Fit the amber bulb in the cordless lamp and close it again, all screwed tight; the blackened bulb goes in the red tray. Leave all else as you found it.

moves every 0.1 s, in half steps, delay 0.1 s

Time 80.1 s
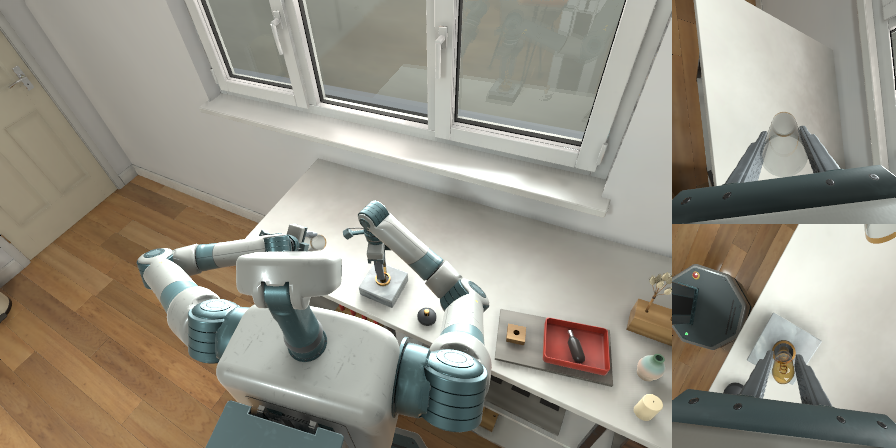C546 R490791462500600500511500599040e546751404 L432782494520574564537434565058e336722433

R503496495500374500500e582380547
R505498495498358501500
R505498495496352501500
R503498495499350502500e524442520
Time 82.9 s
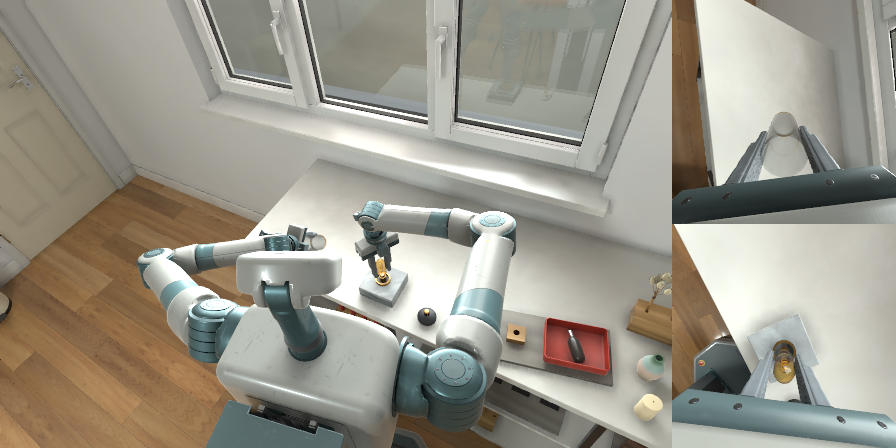C546 R490790462500600500589500546031e562707418 L432782494520574564537434565058e336722433

R499498496500500500500
R499498496500508500500
R499498496500546500492e498502501
R499498496500590500500
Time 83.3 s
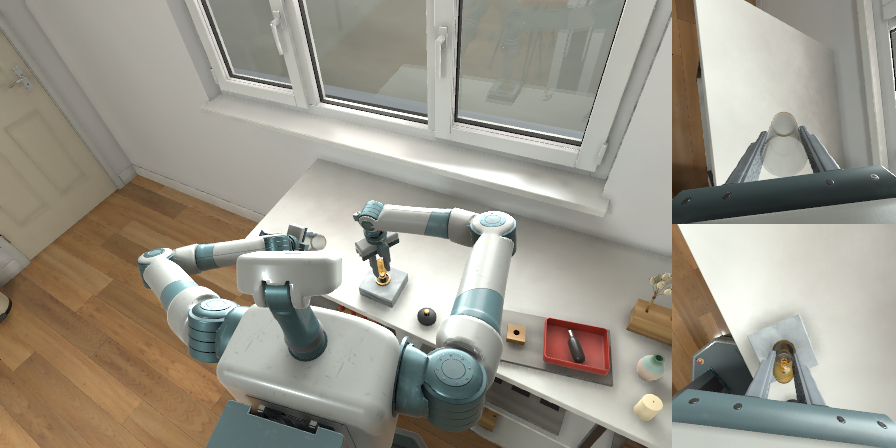C546 R490790462500600500590500545031e562707418 L432782494520574564537434565058e336722433

R499498496500626500500
R499498496500642500500
R499498496500650500500
R499498496500652500500e495520497
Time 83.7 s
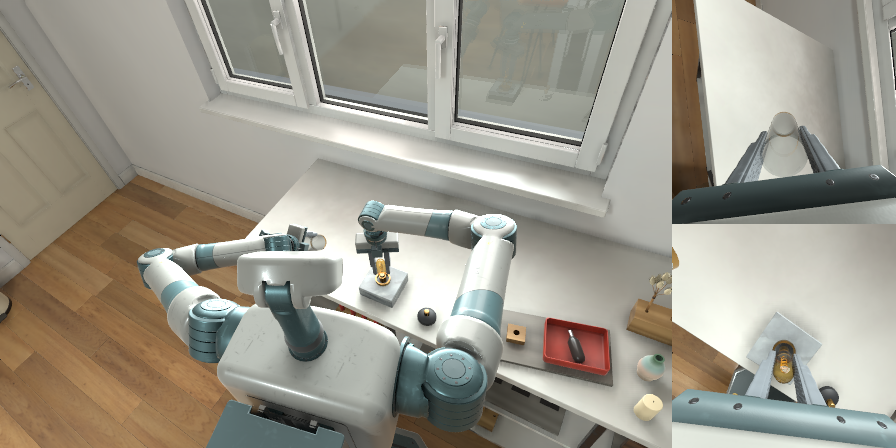C546 R490790462500600500596500472031e562710418 L432782494520574564537434565058e335722433

R499498496500652500500
R499498496500652500500
R499498496500652500500
R499498496500652500500
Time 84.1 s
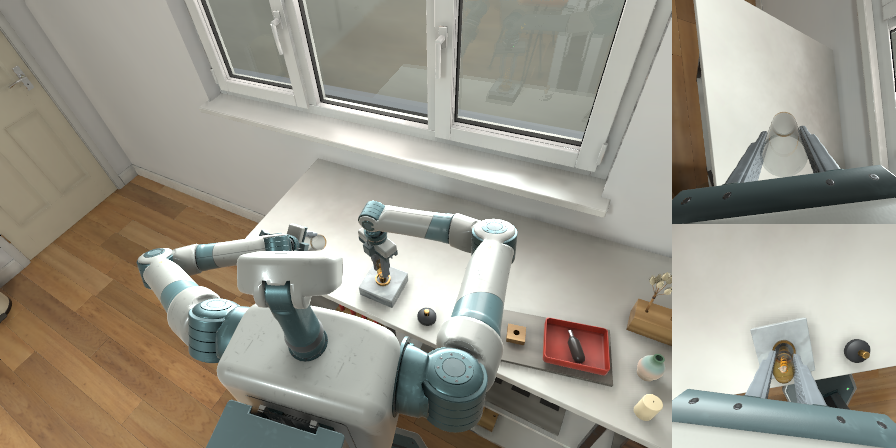C546 R490790462500600500545500410031e562714417 L432782494520574564537434565058e335722433

R499498498500654500500
R499498498500654500500
R499498498500654500500e492530494
R499498498500652500500
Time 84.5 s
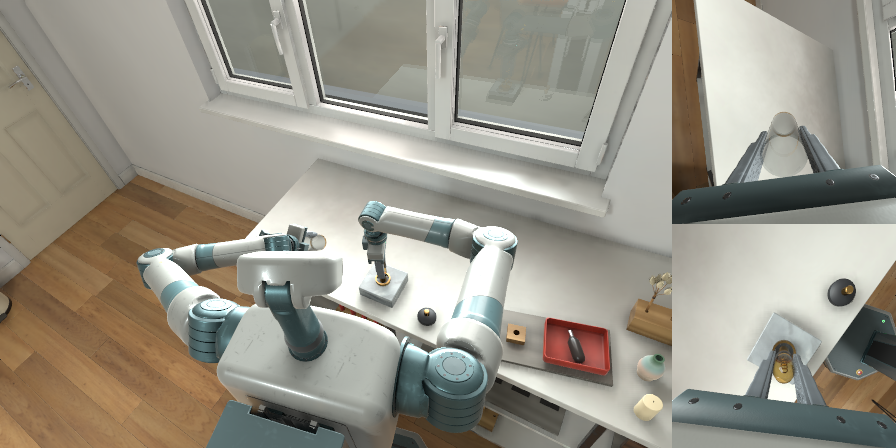C546 R490791462500600500474500403031e562718416 L432782494520574564537434565058e335722433

R499498498500652500500
R499498498500652500500
R499498498500652500500e488534493
R499498498500654500500
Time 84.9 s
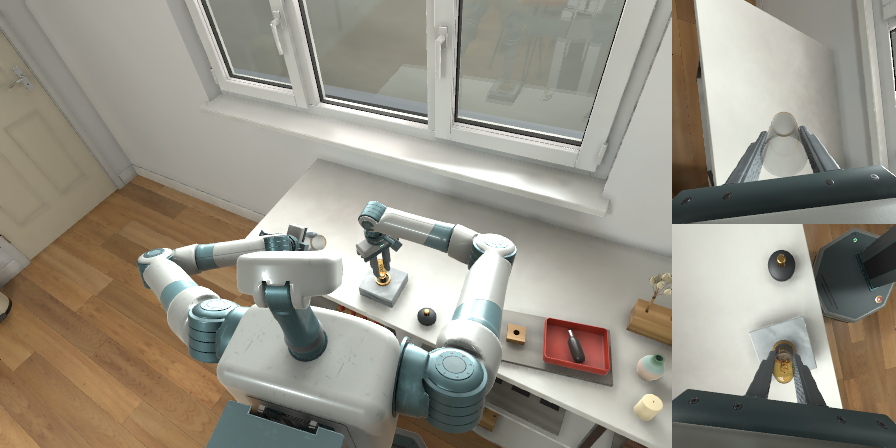C546 R490791462500600500407500463031e561724414 L432782494520574564537434565058e335722433

R499498498500654500500
R499498498500652500500
R499498498500652500500e483538490
R499498498500652500500
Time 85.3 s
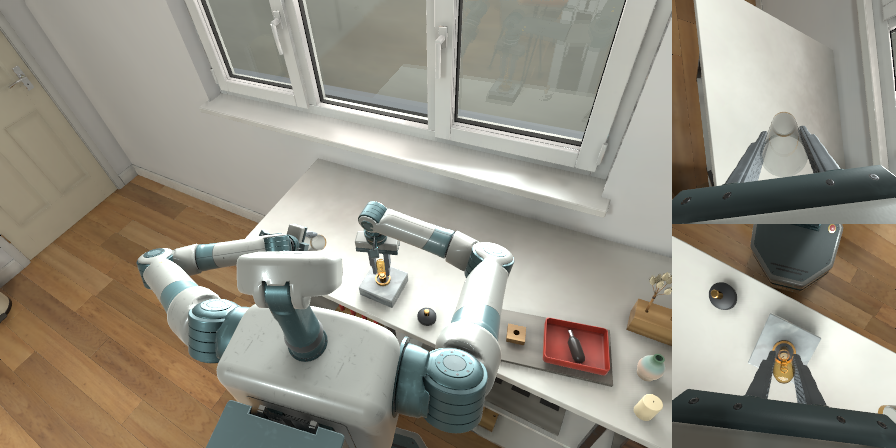C546 R490791462500600500410500544031e559730412 L432782494520574564537434565058e335722433

R499498498500652500500
R499498498500652500500
R499498498500652500500e475544486
R499498498500644500500
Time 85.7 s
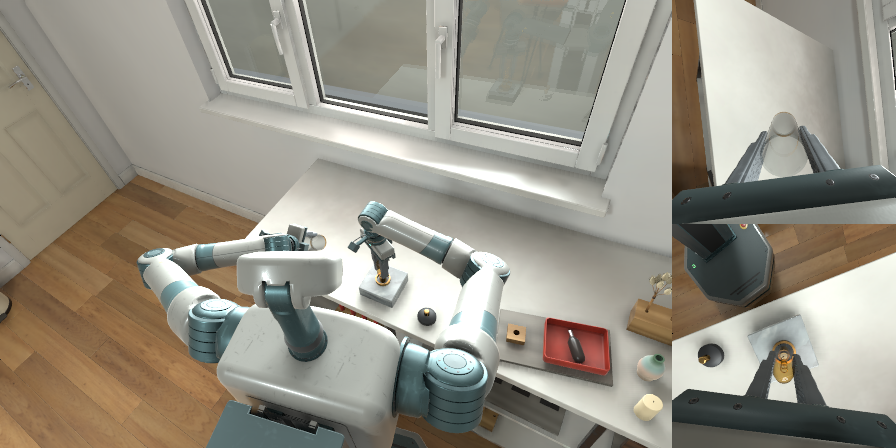C546 R490791462500600500472500596031e556737410 L432782494520574564537434565058e335722433

R501498498500606500500
R501498498500562500500
hold
hold
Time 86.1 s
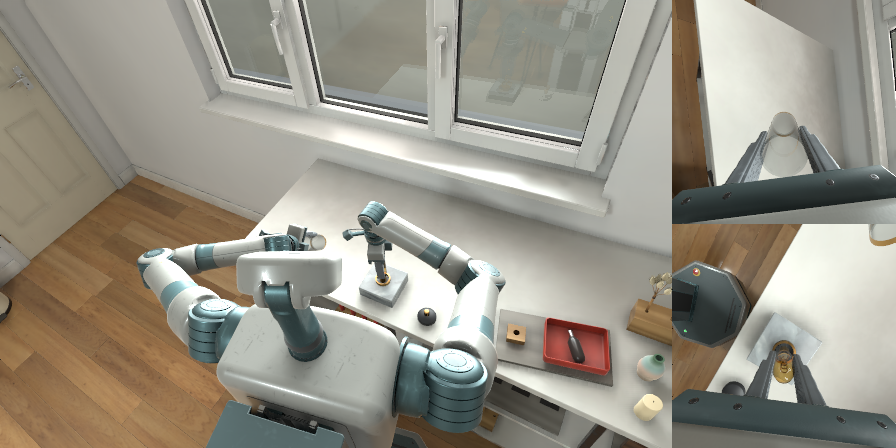C546 R490791462500600500516500599031e554741408 L432782494520574564537434565058e335722433

hold
hold
R501498498500498500510
R501498498500490500509
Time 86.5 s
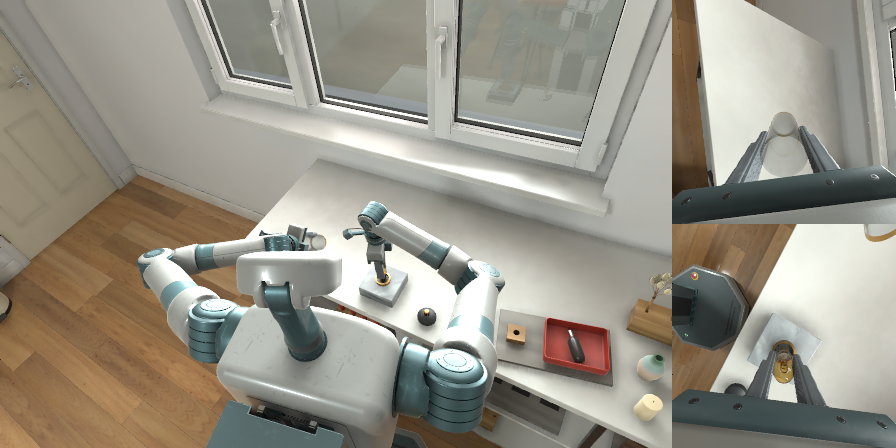C546 R490791462500600500518500598041e554741408 L432782494520574564537434565058e335722433

R501498498500454500500
R501498498500412500500
R501498498500380500500e519458515
R501498498500364500500
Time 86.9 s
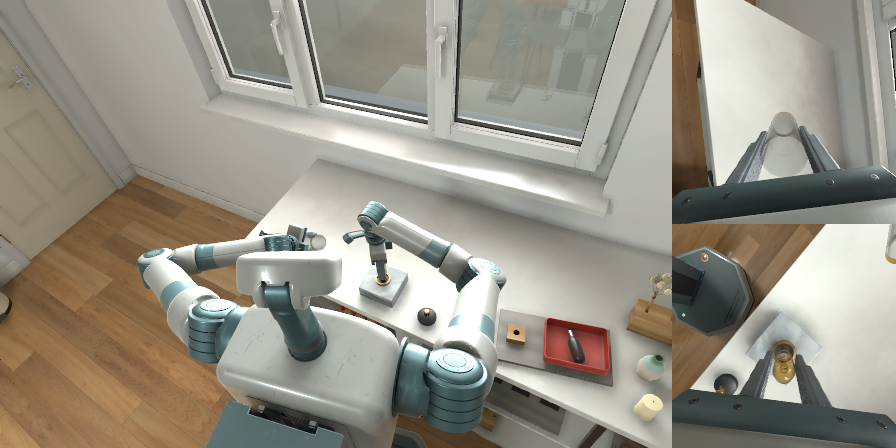C546 R490791462500600500490500599040e555740409 L432782494520574564537434565058e335722433

R501498498500358500500
R501498498498356501500
R501496498498356501500
R501498498498356501500e513456515
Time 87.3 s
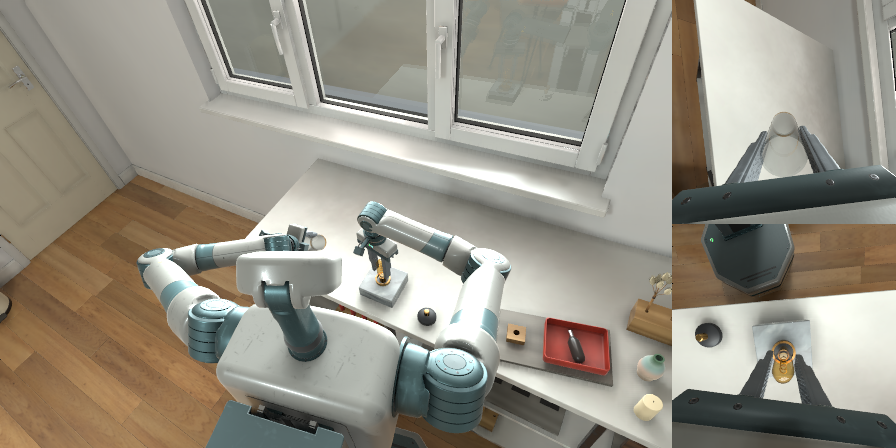C546 R490791462500600500423500564040e558733411 L432782494520574564537434565058e336722433

R501496498501356502500
R501498498501356502500
R501498496501356502500
R501498498500356500500
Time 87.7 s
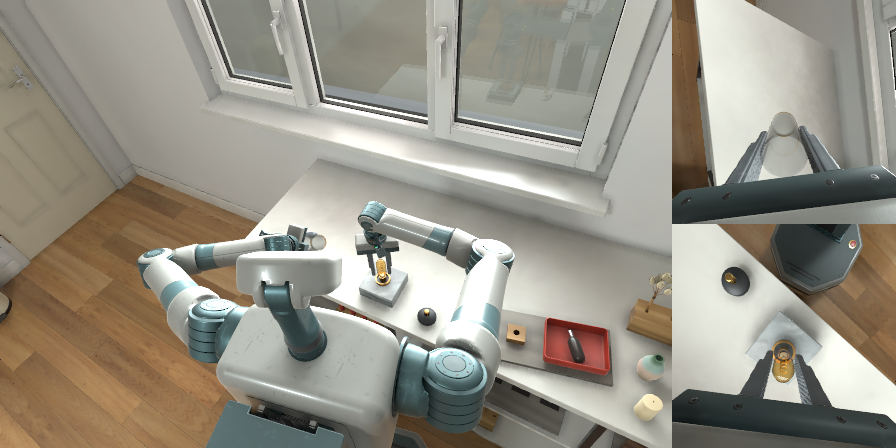C546 R490791462500600500402500481040e560725414 L432782494520574564537434565058e336722433

R501498498500354500500
R501496498500354500500e502462514
R501498498500354500500
R501496498500356500500
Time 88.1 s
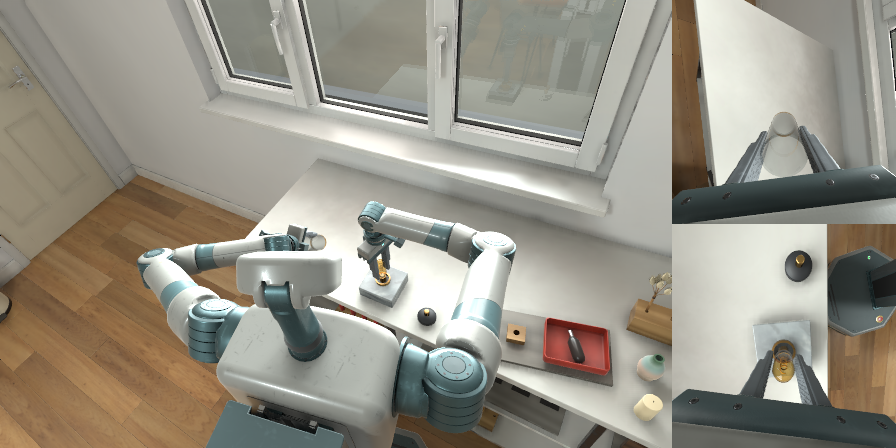C546 R490791462500600500445500417040e561720415 L432782494520574564537434565058e335722433

R501498498500356500500
R501498498500356500500
R501498498500356500500
R501498498500356500500e498470509
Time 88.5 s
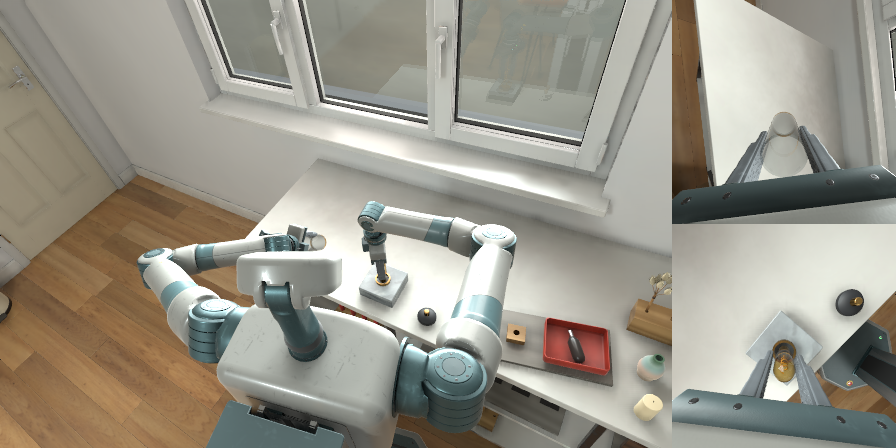C546 R490791462501600500520500402040e561716417 L432782494520574564537434565058e335722433

R501496498501354502500
R501498498500354500500
R501498498500354500500
R501498498500356500500
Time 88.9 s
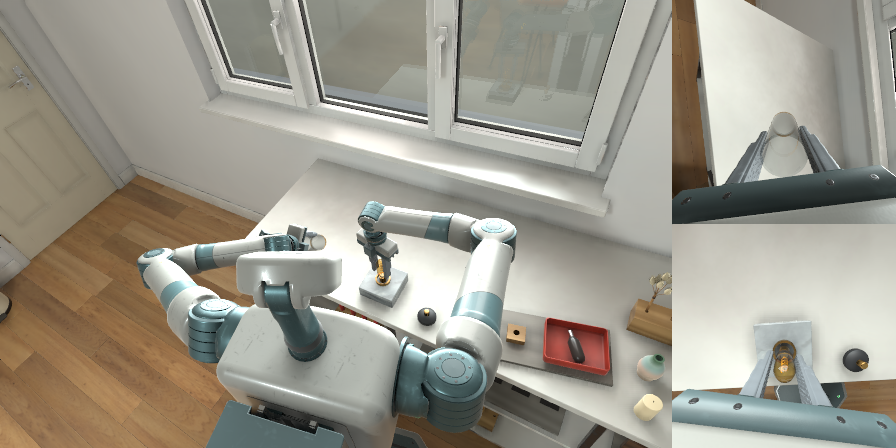C546 R490791462500600500578500438040e562712417 L432782494520574564537434565058e335722433

R501498498500356500500
R501498498501356502500e496478507
R501496498501356502500
R499496498500362500500
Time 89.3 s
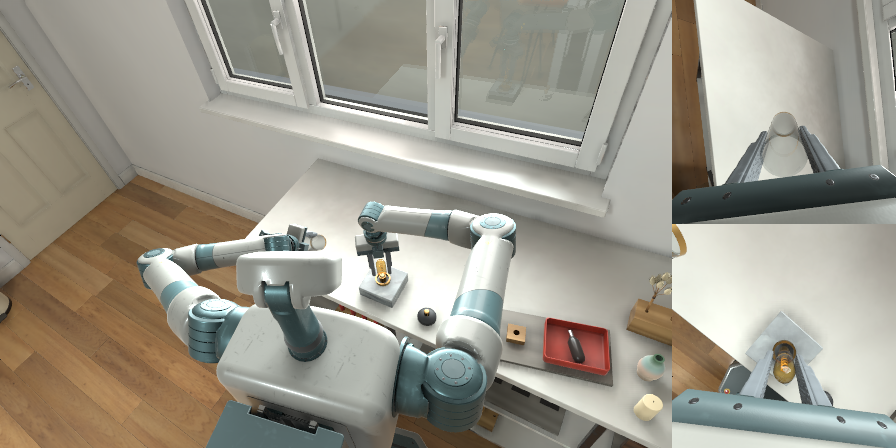C546 R490791462500600500598500522040e562708418 L432782494520574564537434565058e335722433

R501498496500398500500
R499498498500442500486
R501498498
hold
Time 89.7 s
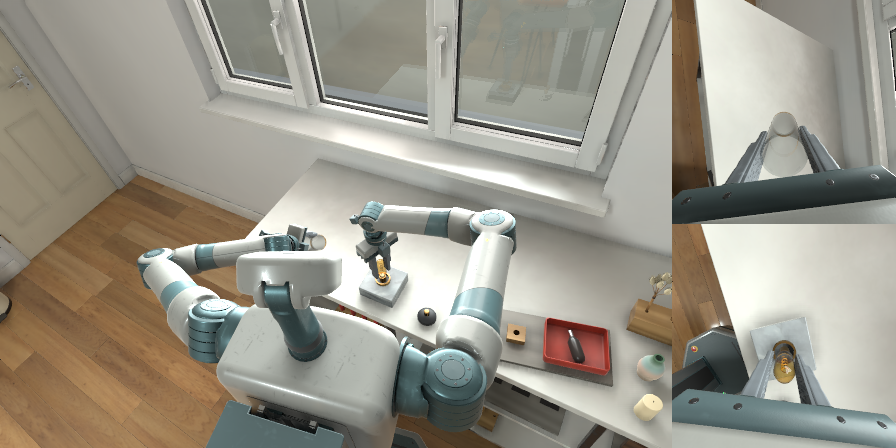C546 R490791462500600500579500561031e562706419 L432782494520574564537434565058e335722433

hold
R499498496500508500500
R501498496500546500492
R501498496500588500500
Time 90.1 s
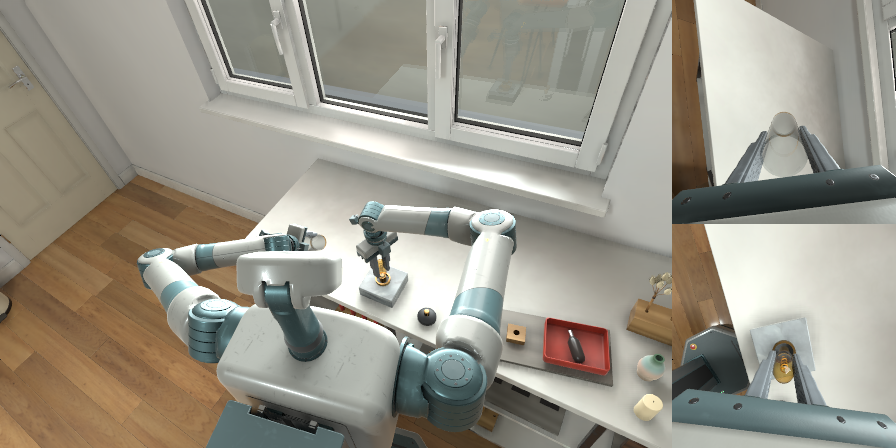C546 R490791462500600500583500556031e562706419 L432782494520574564537434565058e335722433

R501498496500620500500e496514499
R499498496500636500500
R499498496500642500500
R499498496500646500500
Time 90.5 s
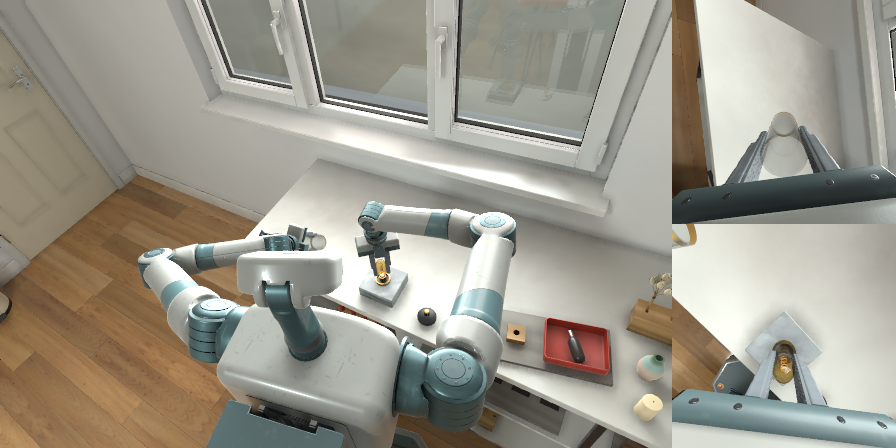C546 R490791462500600500600500492031e562709418 L432782494520574564537434565058e335722433

R499498496500646500500
R499498496500646500500e498524494
R499498496500646500500
R499498496500646500500
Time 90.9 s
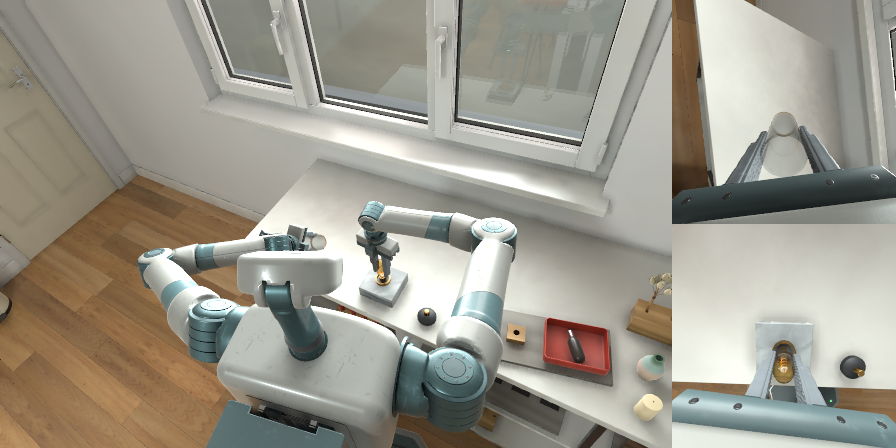C546 R490791462500600500565500424031e562712417 L432782494520574564537434565058e335722433

R499498496500646500500
R499498496500646500500e495526495
R499498498500648500500
R499498498500648500500
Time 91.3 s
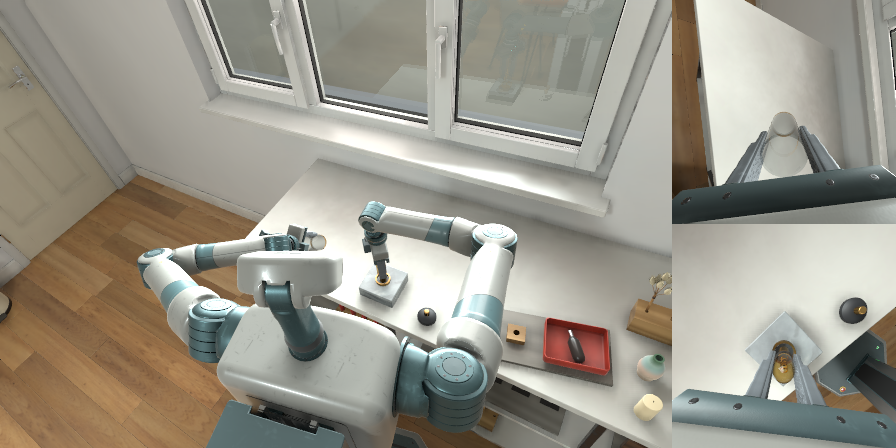C546 R490791462500600500501500400031e562716416 L432782494520574564537434565058e335722433

R499498498500646500500
R499498498500646500500
R499500498500646500500e488530495
R499500498500648500500
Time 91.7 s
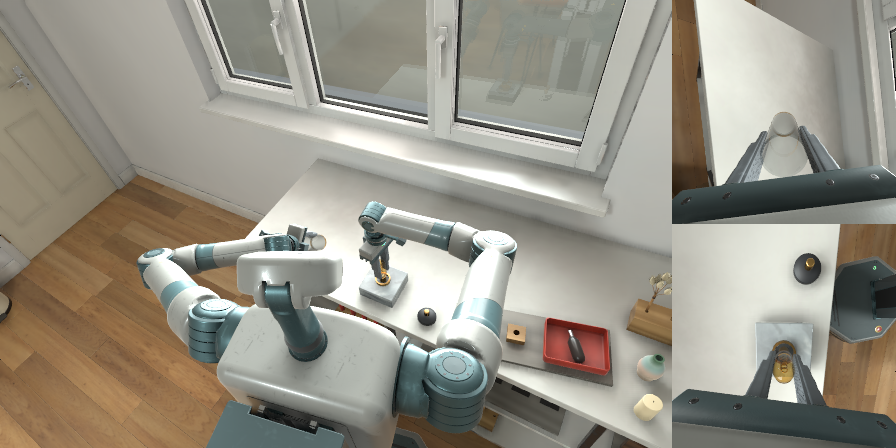C546 R490791462500600500423500436031e561722415 L432782494520574564537434565058e335722433

R499500498500646500500
R499500498500646500500
R499500498500646500500
R499500498500648500500e485538490
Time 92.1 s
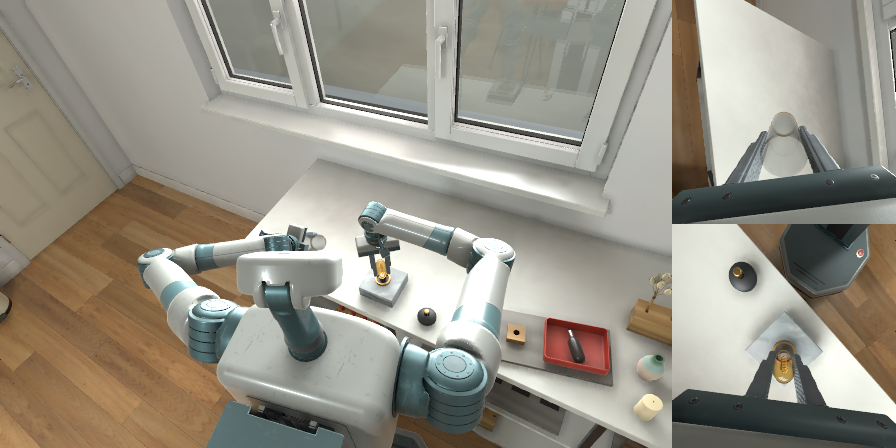C546 R490791462500600500400500510031e560727413 L432782494520574564537434565058e335722433

R499500498500648500500
R499500498500644500500
R499500498500626500500
R499498498500606500500
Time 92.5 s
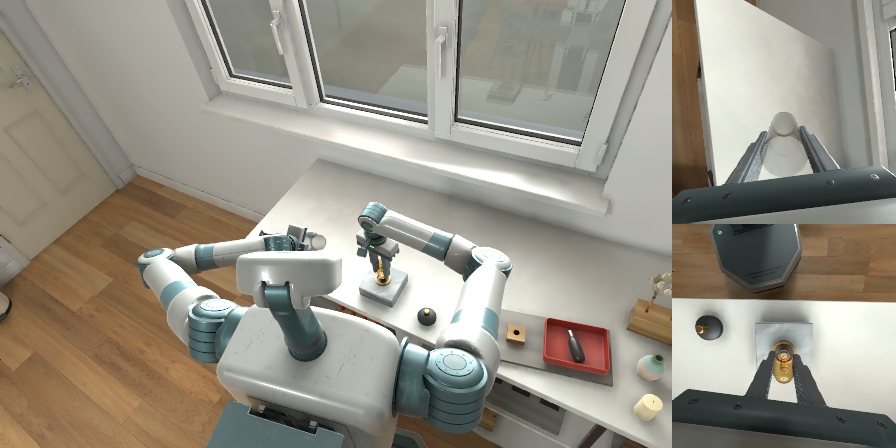C546 R490791462500600500429500571031e558732411 L432782494520574564537434565058e335722433

R499498498500590500500e488524493
R501498498500582500500
R501498498500580500500
R501498498500576500500
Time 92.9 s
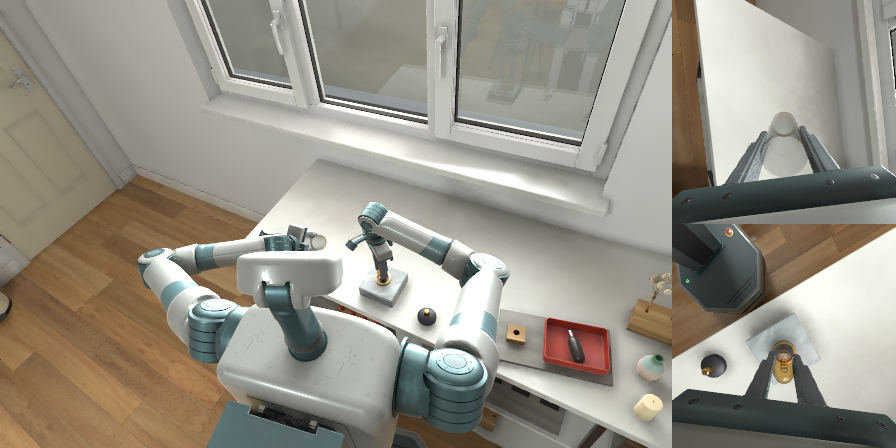C546 R490791462500600500471500596032e557736410 L432782494520574564537434565058e335722433

R501498498500556500500
hold
R501498498500516500500
hold
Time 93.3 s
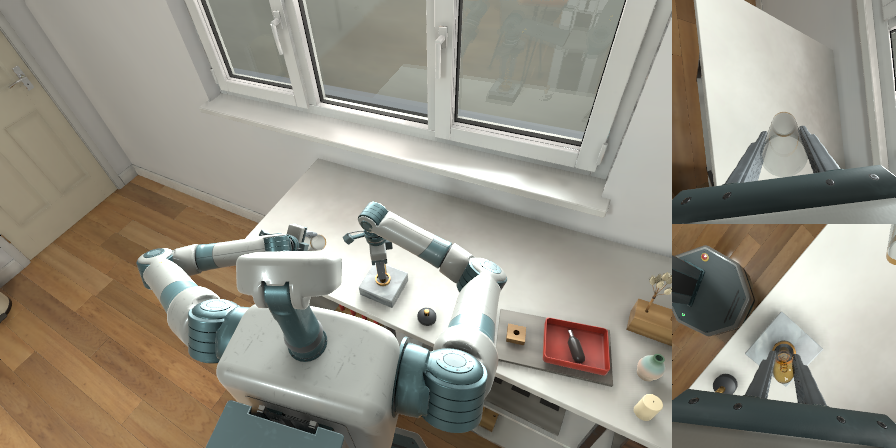C546 R490791462500600500499500600031e555740409 L432782494520574564537434565058e335722433

hold
hold
R501498498500504500519
hold
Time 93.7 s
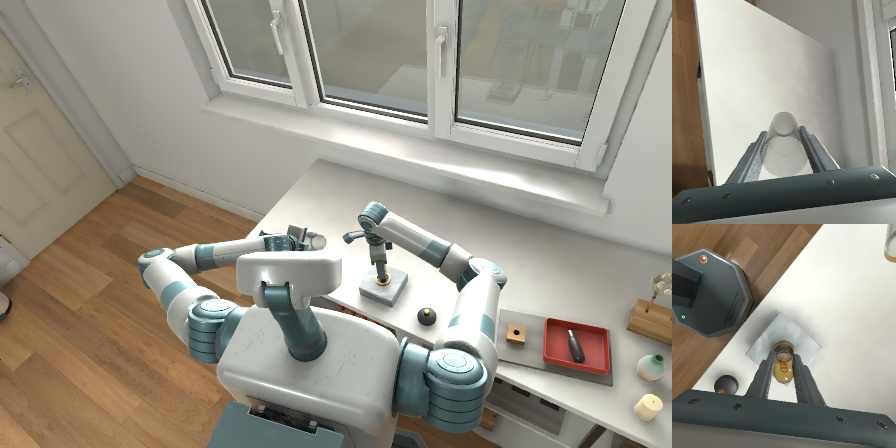C546 R490791462500600500500500600042e555740409 L432782494520574564537434565058e336722433

R501498498500504500500
hold
R501488498
R501472498e503480510
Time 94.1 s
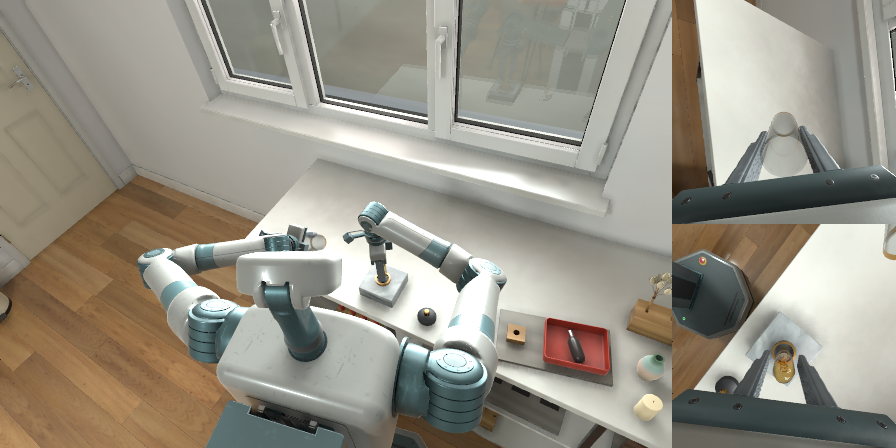C546 R490791462500600500502500600050e555740409 L432782494520574564537434565058e336722433

R501444498e512452521
R503422495e520432528 L501496498
R511404487501500504500e540416524 L505490495498500501500
R523402471502502506500e564408513 L509480493496502501500
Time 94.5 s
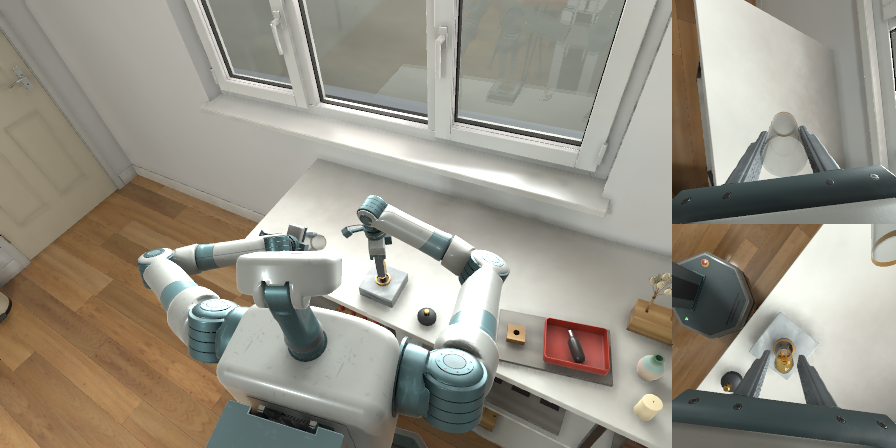C546 R490781461500600500502500600050e558731412 L432782494520574564537434565058e336722433

R545414446503506512500e596422485 L518462489495502504500
R563434422505508517500e618454454 L525446485491502505500
R582456400505510524500 L534428480490502507500
R592470385505512526500 L539416476488504508500
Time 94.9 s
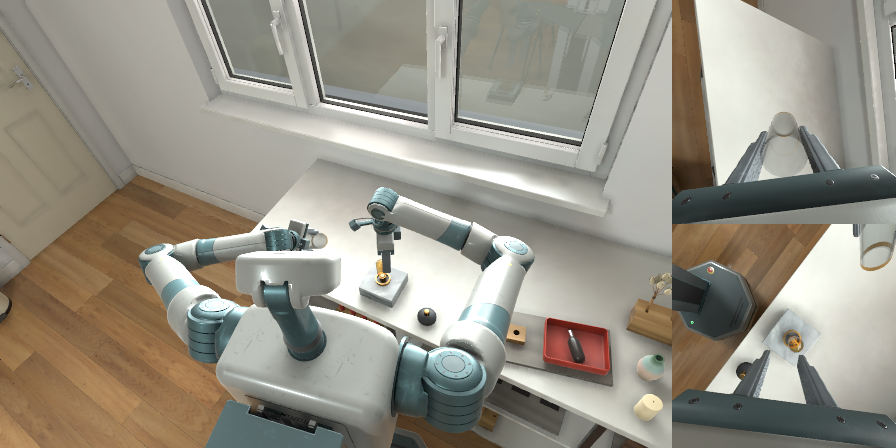C546 R497770454494600503505497600050e569722410 L434777492520577561539437567058e337720435

R600478376506512527500 L540410474486504508500
R600484376506512529500 L542406473484504509500
R596492385505514532500e631538326 L544408473484504509500
R589506402507516538500 L550412469482504509500
